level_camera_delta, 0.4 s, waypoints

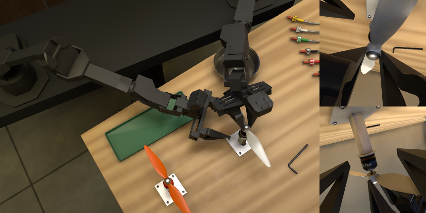R 120 869 352, 93 22 -31, 32 -2 95, 66. L 157 818 328, 20 84 -50, 92 2 39, 19. Camera 946, -9 90 43, 100 10 0

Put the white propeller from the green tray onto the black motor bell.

R500501500500500501500 L502500501501500500496
